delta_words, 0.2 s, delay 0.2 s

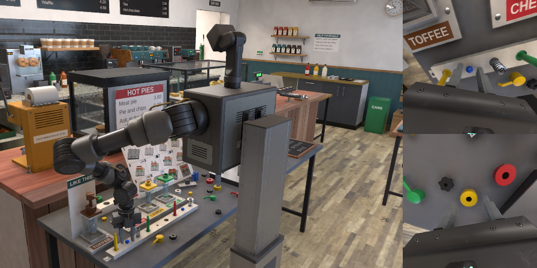R 121 810 1747, 0 100 0, -6 0 100, 58. L -274 818 1189, 0 100 0, 91 0 41, 32. Base. Camera 856, 1 29 96, 100 -3 0

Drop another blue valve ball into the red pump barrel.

R right 0 L down 3 near 1 tipaway 0 close 20 B500500500
